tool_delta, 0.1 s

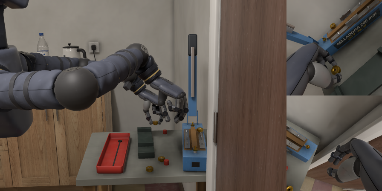R 81 323 1005, 0 100 0, 99 0 -10, 11, tips 15 34 125, 23 59 125, 7 60 126, -10 40 66, -21 39 60. L 38 442 1332, 4 100 -1, -98 4 18, 9, tips 15 -31 124, 15 -64 125, 6 -45 64, -10 -42 57, -22 -41 52. Base. Camera 525, -1 24 97, 100 2 0

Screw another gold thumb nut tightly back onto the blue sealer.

R500500500500500500499t500500500i500499500m500500500r500500499l500500500 L520447495501498464491t501487496i501512496m500500499r499499499l500500500 B500500500
